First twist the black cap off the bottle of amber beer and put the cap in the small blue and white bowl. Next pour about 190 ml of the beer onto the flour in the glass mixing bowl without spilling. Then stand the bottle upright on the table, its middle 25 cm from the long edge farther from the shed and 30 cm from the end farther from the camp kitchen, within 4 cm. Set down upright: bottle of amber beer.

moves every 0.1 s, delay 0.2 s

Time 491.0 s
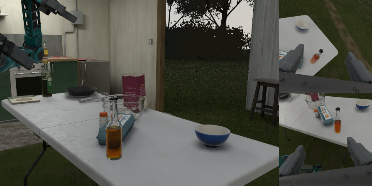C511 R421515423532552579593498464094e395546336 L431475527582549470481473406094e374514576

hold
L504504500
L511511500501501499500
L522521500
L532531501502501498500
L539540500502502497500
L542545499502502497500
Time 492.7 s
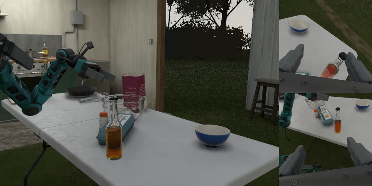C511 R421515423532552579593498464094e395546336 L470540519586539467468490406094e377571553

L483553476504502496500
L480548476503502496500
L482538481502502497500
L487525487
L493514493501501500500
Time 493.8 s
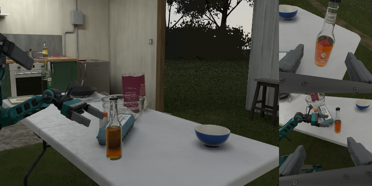C511 R421515423532552579593498464094e395546336 L459574503587535465463500407094e344584533

L514508494
L521512492
L527514490
L530516488
L530516488
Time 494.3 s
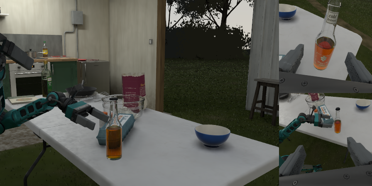C511 R421515423532552579593498464094e395546336 L465578501587535465462500407094e350586530

L527515489
L521512491
L515508494
L508504497
L503502499
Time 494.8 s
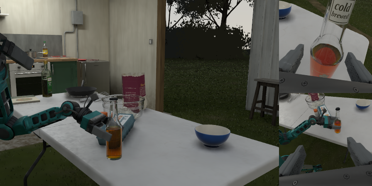C511 R421515423532552579593498464094e395546336 L480586495587535465462500407094e363590524

hold
hold
L499500500500500500460
L499500500500500500460
L500500500500500500460
L500500500500500500460
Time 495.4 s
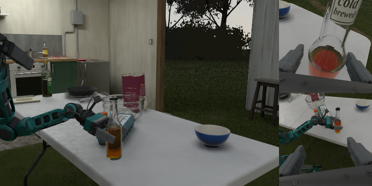C511 R421515423532552579593498464094e395546336 L482587494587535465462500407093e365590523

L500500500500500500460
L500500500500500500460
L500500500500500500460
L500500500500500500490
L500500500500500500490
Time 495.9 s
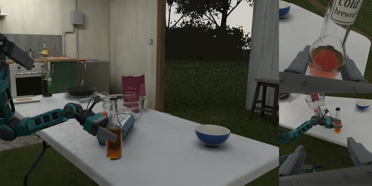C511 R421515423532552579593498464094e395546336 L482587494587535465463500407064e365590523

L500500500500500500490
hold
hold
hold
hold
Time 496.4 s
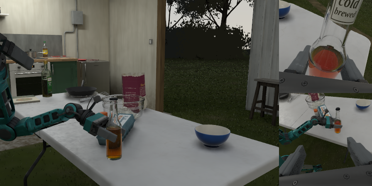C511 R421515423532552579593498464094e395546336 L482587494587535465463500407064e365590524

L500497500
L500492500
L500485500
L500479500
L500477500
L500478500
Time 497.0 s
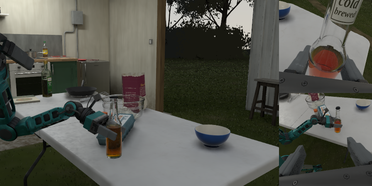C511 R421515423532552579593498464094e395546336 L482584494587535465462500407064e366590523

L500483500
L499489500
L500494500
hold
L500499500
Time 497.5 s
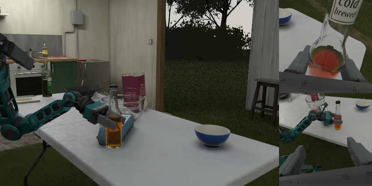C511 R421515423532552579593498464094e395546336 L482575494587535465463500407064e370589524

hold
R501500501500501501462
R506502507501505504500 L500497500501501499500
R512503515503509508500 L502495501503502498500
R520505525505515513500 L505491502505504496500
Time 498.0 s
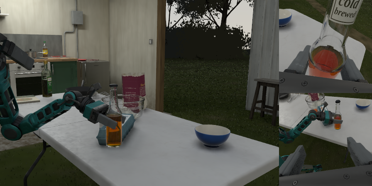C511 R421515423532552579593498463092e396546336 L482575494587535465463500407064e370589524

R527508533506521517500 L507488502507505495500
R531509537507524520500 L509487503510507494500
R532509538507525521500 L510486503512508492500
R532509538507525521500 L510488502513509491500
R532509538508525521500e524496547 L509490502514509491500
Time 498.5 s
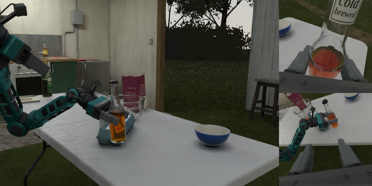C511 R433519437542555573574526438056e407542347 L486570495587532462455514412064e374586531

R532509538508525521500 L509493503514509491500
R531510539507525521500 L509496503514509491500
R531510539507526521500 L508498502514509492500
R530510538508525521500 L507499502513509492500
R529509537508524521500 L506500502511507493500
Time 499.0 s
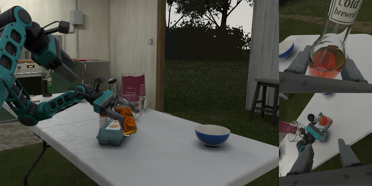C511 R451524459548565559522556420056e420538372 L491566496584529455446544428064e380578543

R527509535507523519500 L504500502509505494500
R521507528505518515500 L503500501506504496500
R514505519504512510500 L502500501504503498500
R508502509502507505500e500492509
L500499500501500499500
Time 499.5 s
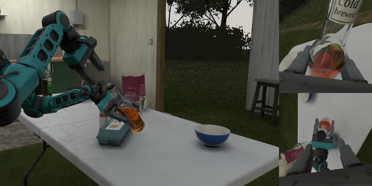C511 R467529479545576547464563431056e423532398 L494566497581528449445563446064e384571550

hold
hold
R501503502501500500493
R503507505 L499498500
R506512509
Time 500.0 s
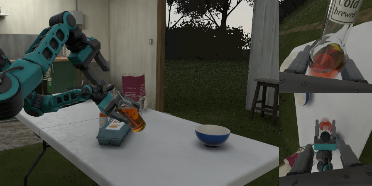C511 R468530480545577546460563434056e423531399 L495567497581528449445564447064e383571550

R507516511
R508519513e499502506
R508518513e500498503
R506513509e500498501
R503508505
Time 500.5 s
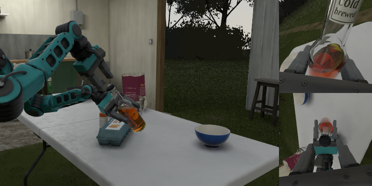C511 R472538486545577546460563434049e422532402 L494567497581528449445564447064e383571550

R502504503
hold
hold
hold
hold
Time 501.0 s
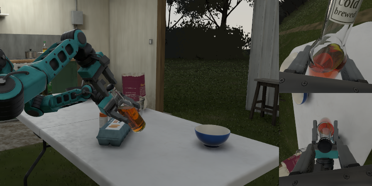C511 R474542488545576546460564434049e422532402 L495566497581528449445564447064e383571550

R499500499500500500460
R499500499500500500460
R500500500500500500460
R500500500500500500460
R500499500500500500463
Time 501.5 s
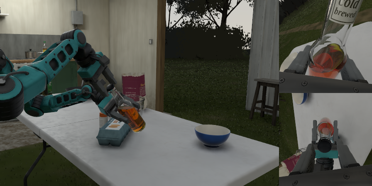C511 R474542488545576546460564434042e422532402 L495566497581528449445564447064e383571550

hold
hold
hold
R499500499495491495500
R499501499490482489500
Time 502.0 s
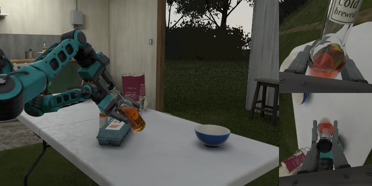C511 R474542488545576546460563434030e422532402 L495566497581528449445564447064e383571550

R499501498485475485500
R498500497482470482500
R499501497480466479500
R500501497479464478500
R500500497478463477500
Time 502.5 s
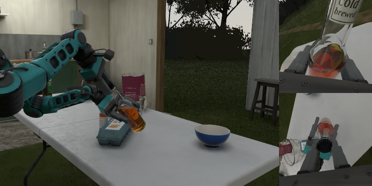C511 R474542488545577546497553415030e423529399 L495566497582527450446564446064e383572549

R501500497478462477500
R501499497478463477500
R502499497479464478500
R502499498481466480500
R502499498483469481500
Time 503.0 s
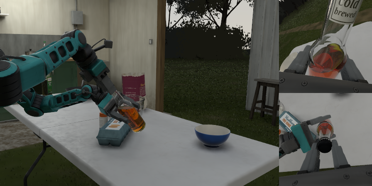C511 R474542486545577546570502428030e424522395 L495566497582528449445564447064e383571550

R501498498485474484500
R500497498488480488500
R498495497493489493500
R497494496
R498496497
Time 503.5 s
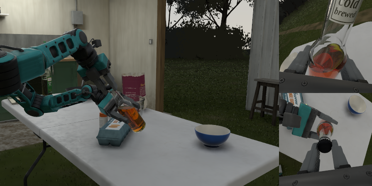C511 R475542485544577546590461479030e425517393 L495566497581528449445564447064e383571550

R499498499500500500500
hold
hold
R498498499
R496495497 L500499499500500500500
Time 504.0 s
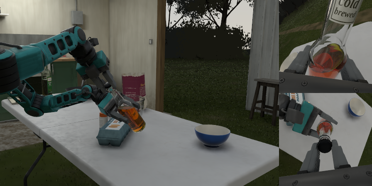C511 R474540484545577546589459482030e425516391 L495566497581528449445564447064e383571550

R494491494501499499500 L504500497498500502500
R493488490502497497500 L508501495495499504500
R494491490503495496500 L514502492492498507500
R496494491504493494500 L520503488489497509500
R498497493505492494500 L525504486486497512500
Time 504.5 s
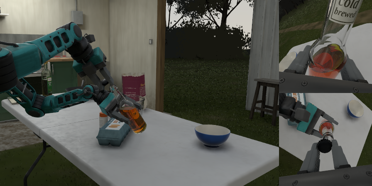C511 R471536481546574549588456484030e425516385 L497567496581529448442558443064e388572547

R498498494504493494500 L526505485485497513500
R498499496503495496500 L526505485485497513500
R499500497502497497500 L526508484484496513500
L526514484485496513500
L524521485486497512500
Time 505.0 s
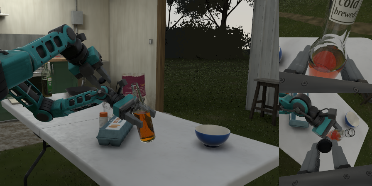C511 R470535478546566559585449491030e424520378 L510570488577533445436530429064e399573537

L517525490490498508500
L509527495494498505500
L503522498
L500514500
L499508500
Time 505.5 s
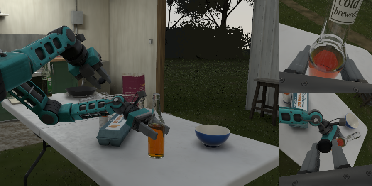C511 R470535477546565560585448491030e424520377 L521583482573534441437500422064e408573524

L500505501
L500503500
hold
L499500500
hold
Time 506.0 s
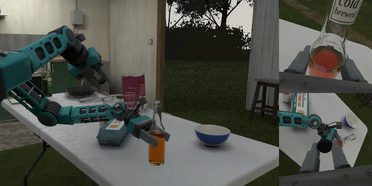C511 R470535477546565560585448491030e424520377 L521587481573534441437501422064e408574524

L500501500499500500523
hold
hold
hold
hold
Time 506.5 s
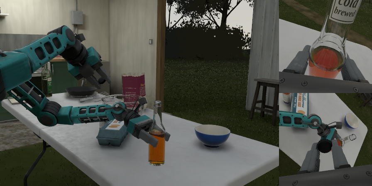C511 R470535477546565560585448491030e424520377 L521587481573534441437500422075e408574524

hold
hold
hold
hold
hold
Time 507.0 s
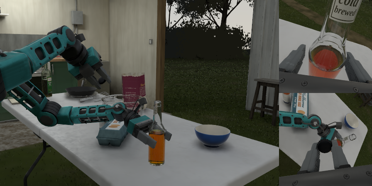C511 R470535477546565560585448491030e424520377 L521587481573534441437500422087e408574524

L499499501
L495497504
L489494509
L481488515
L473482521500500501500
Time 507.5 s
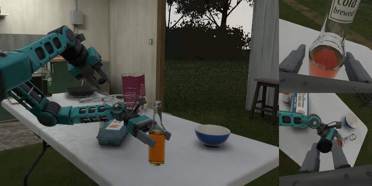C511 R470535477546565560585448491030e424520377 L519586483573534441437500422087e406574526

R502503503501499499500 L467478525499500503500
R504507506501498499500 L465475525498500505500e475498529
R506512510501497498500 L464473523497500508500e477494528
R509516513502497497500 L463472522496500511500e480489529
R510518515503496496500 L462471520495500514500e484485528
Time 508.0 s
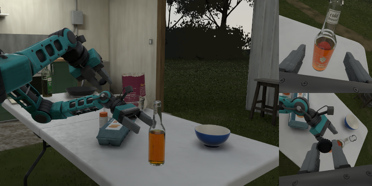C511 R472537479546564562584447493030e424522378 L503575495572537441438495422087e392574542

R511520515503496496500 L462470517493500517500
R511520515503496496500 L463468514493500519500
R511519516503496496500 L464466510492500520500
R511519515503496496500 L471465501492500521500
R510517513503496496500 L479467493493500520500
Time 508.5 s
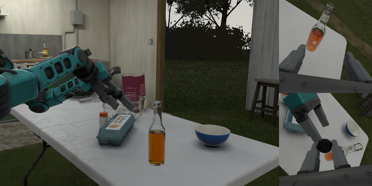C511 R477547487545558568581441496030e424530384 L482558505559550437444469423087e386564556

R508513510502497497500 L489477489495500514500
R505509507 L496486490496500508500
R502504504500499499500 L500493494498500504500
hold
hold
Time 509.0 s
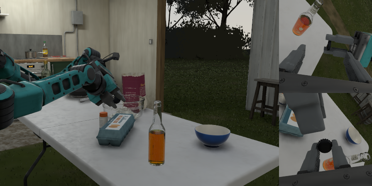C511 R482555493544553572578437498030e423534389 L474546501545557432456448427087e393556559

hold
L501502498499500500460
L503504495499500500460
L506507491500500500460
L507508489500500500460
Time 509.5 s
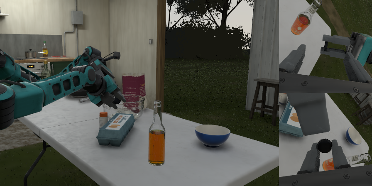C511 R482555493544553573578437499030e423534389 L475546500545557431456447427087e393556558

L506508489500500500460
L506508490500500500460
L505506493500500500467
L503504496
hold
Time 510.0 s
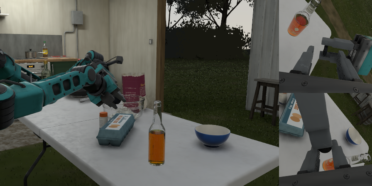C511 R482555493544553573578437499030e423534389 L478550494545557431456447427043e396559555

hold
hold
L500500500500500500497
hold
L500500500500500500497
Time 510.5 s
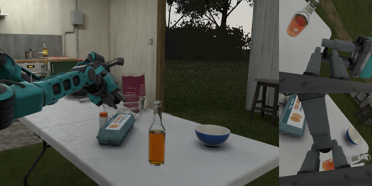C511 R482555493544553573578437499030e423534389 L479551494545557431456447427020e396559555

hold
L500500500500500500497
hold
L500500500500500500497
hold
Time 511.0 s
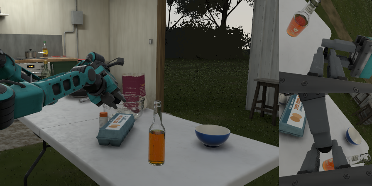C511 R482555493544553573578437499030e423534389 L479551494545557431456447427014e396559555

L500500500500500500497
hold
L500500500500500500497
hold
hold
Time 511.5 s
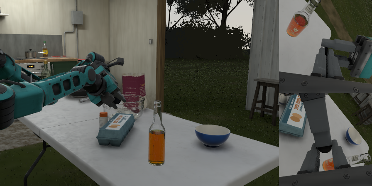C511 R482555493544553573578437499030e423534389 L479551494545557431456447427007e396559555

hold
R500500500501500500519
hold
L500500500500500500507
hold
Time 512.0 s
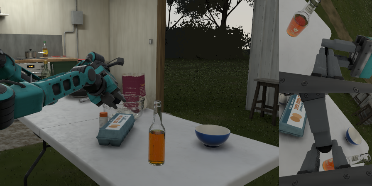C511 R482555493544552573578437498033e423534389 L479551494545558432456447427006e396559555

hold
hold
hold
hold
hold
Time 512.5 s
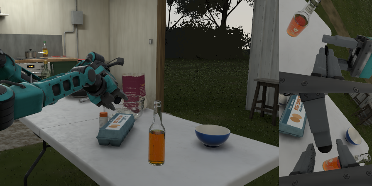C511 R482555493544552573578437498049e423534389 L479551494545557431456447427006e396559555

hold
R498498498
R496495493
R492490485500501501500 L504500502500499499500
R486485477499501501500 L511500506502497496500
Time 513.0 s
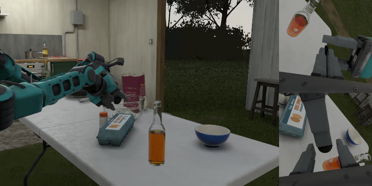C511 R481554493544552573578437498049e423534387 L479551494545557431456447427006e396559555

R481482469499503502500 L522501512503494492500
R478482463499506503500 L534501518505491488500
R477485460498509505500 L544501523506488486500e508504492
R476487458498512506500 L550501527507487484500e510505489
R475488457497514507500 L552502528508486484500e512505487
